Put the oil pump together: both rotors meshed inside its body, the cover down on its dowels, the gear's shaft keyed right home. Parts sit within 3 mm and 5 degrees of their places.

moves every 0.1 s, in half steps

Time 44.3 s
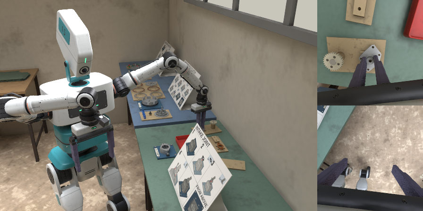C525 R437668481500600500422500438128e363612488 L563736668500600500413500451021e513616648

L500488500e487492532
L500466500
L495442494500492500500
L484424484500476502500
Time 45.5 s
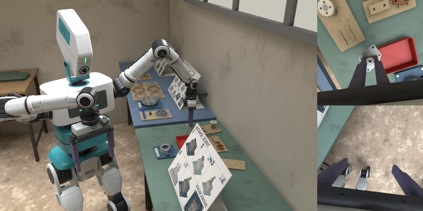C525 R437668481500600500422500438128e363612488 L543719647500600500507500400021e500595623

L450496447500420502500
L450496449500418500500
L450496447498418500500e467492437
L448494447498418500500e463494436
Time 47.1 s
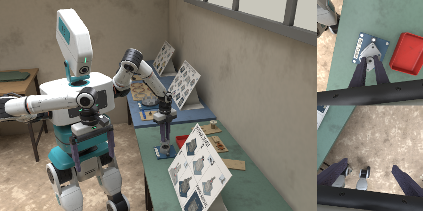C525 R437668482500600500422500438128e363612488 L505722608500600501580500560021e468596578

L500502500
hold
hold
L500518500
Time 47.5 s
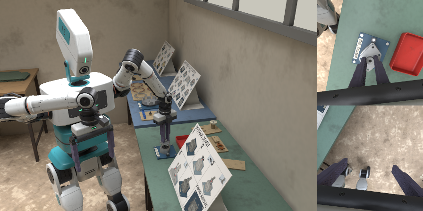C525 R437668481500600500422500438128e363612488 L505722608500600500580500560021e468596578

L500532498
L502528498
L500516500
hold
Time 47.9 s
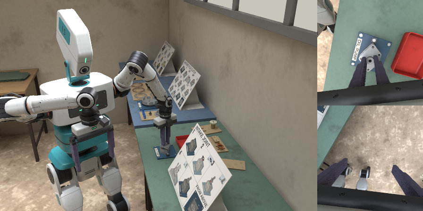C525 R437668481500600500422500438128e363612488 L505727608500600500580500560021e473598579

L500502500
hold
hold
L500500500500502500500
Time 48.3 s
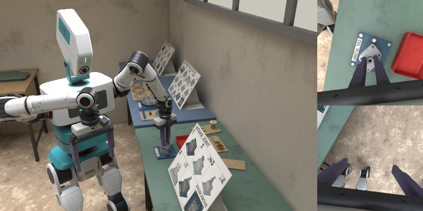C525 R437668481500600500422500438128e363612488 L505728608500600500580500560021e474599579

L498504500
L498508500498500502500
L500508500
L502510500500500500500
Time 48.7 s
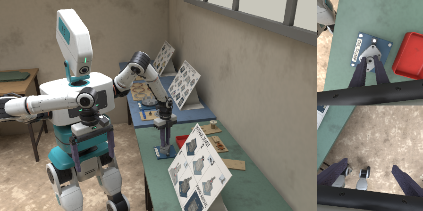C525 R437668481500600500422500438128e363612488 L505729608499600500580501560021e476599579

L500510500
hold
hold
hold
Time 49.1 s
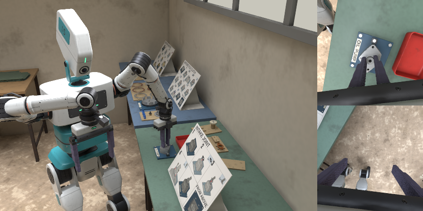C525 R437668481500600500422500438128e363612488 L505730608500600500580500559021e477600579

L500502500500500500510
hold
hold
hold
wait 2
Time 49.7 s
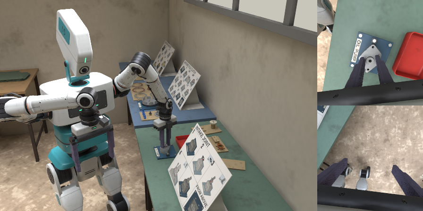C525 R437668481500600500422500438128e363612488 L505730608500600500580500559031e476600579

L500488500
L500466500
L516454514500502500503
L544458535500508500500
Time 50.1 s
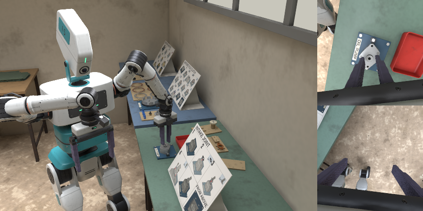C525 R437668481500600500422500438128e363612488 L506724609500600500581500559031e472597579

L570470555500512502508e546496533
L586482569502514502500e567506543
L591490576502514500504
L593490578502514500500
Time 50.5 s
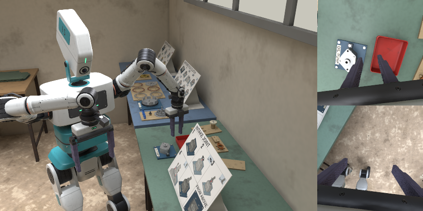C525 R437668481500600500422500438128e363613488 L522719621499600500586501552043e486598588

L595490576502514500505
L595490576502516498500
L593490576502516498505e561526558
L593490576504514498500e557530562
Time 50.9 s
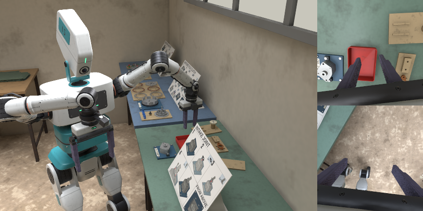C525 R437668481500600500422500438128e362612488 L543717638498600501591501541053e501604600

L595490576504514498505
L595490576502514500500
L595490576502516500504
L597490576502516498500
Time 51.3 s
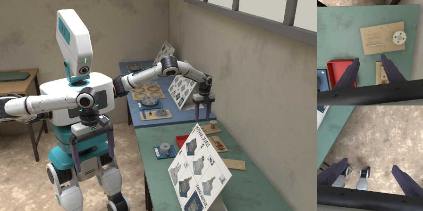C525 R437668481500600500422500438128e362612488 L566714658497600503596501529062e513615615

L590494570500514498504
L579500560500512498500
L564508547502510496500
L537524526
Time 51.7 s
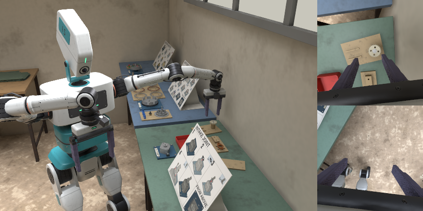C525 R437668482500600500422500438128e363612488 L581714671497600504598502521066e520630634

L515532506
L506520497
L504506498
hold
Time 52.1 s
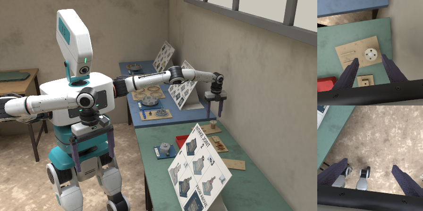C525 R437668481500600500422500438128e363612488 L585719673499600505598500519066e521634636

hold
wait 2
L502500498
hold
L500500498
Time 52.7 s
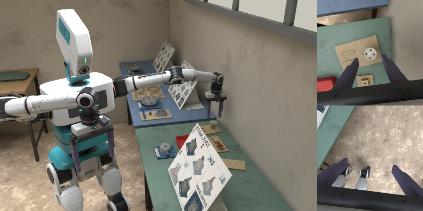C525 R437668481500600500422500438128e363612488 L585719672499600505598500519066e521634636

hold
hold
L502518504
L503534506
